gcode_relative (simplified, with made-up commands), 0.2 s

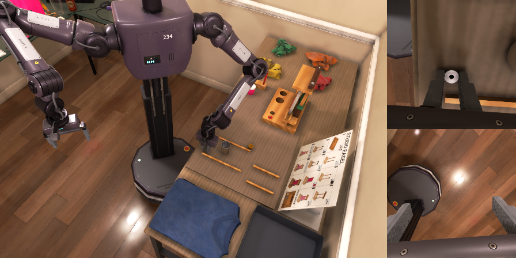R 321 -402 1158, 0 0 -100, 0 -100 0, 110. L 284 181 803, 0 0 -100, 71 70 0, 19. Base. Camera 999 -154 2000, -57 21 -80, 30 95 3

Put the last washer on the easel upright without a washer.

T1 G91 G1 X0.3 Y-0.1 Z-0.1
T2 G91 G1 X-3.5 Y10.1 Z16.2 A0.0 B0.0 C0.0 S0.0
